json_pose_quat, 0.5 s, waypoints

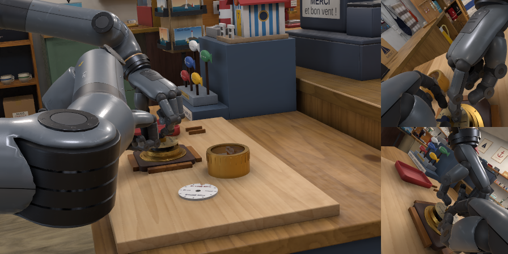R 495 228 887, 23 21 -95, 73 61 31, 0, tips 35 77 95, 30 111 120, 6 40 65, -13 38 60. L 549 283 914, 7 -10 -99, -56 82 -12, 10, tips 17 -28 108, 26 -65 109, 6 -44 74, -13 -41 66. Camera 384 -698 1195, 21 94 -26, 97 -24 -7
{"right": {"position": [0.495, 0.228, 0.887], "rotation": [0.061, 0.416, 0.896, 0.144], "gripper": 0.000, "thumb": [0.035, 0.077, 0.095], "index": [0.030, 0.111, 0.120], "middle": [0.006, 0.040, 0.065], "ring": [-0.013, 0.038, 0.060]}, "left": {"position": [0.549, 0.283, 0.914], "rotation": [0.018, -0.296, 0.953, -0.059], "gripper": 0.010, "thumb": [0.017, -0.028, 0.108], "index": [0.026, -0.065, 0.109], "middle": [0.006, -0.044, 0.074], "ring": [-0.013, -0.041, 0.066]}}

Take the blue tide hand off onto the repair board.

{"right": {"position": [0.499, 0.230, 0.870], "rotation": [0.053, 0.418, 0.900, 0.109], "index": [0.030, 0.108, 0.121], "ring": [-0.013, 0.037, 0.060]}, "left": {"position": [0.552, 0.286, 0.909], "rotation": [0.017, -0.297, 0.953, -0.060], "index": [0.026, -0.065, 0.110], "middle": [0.006, -0.044, 0.075]}}
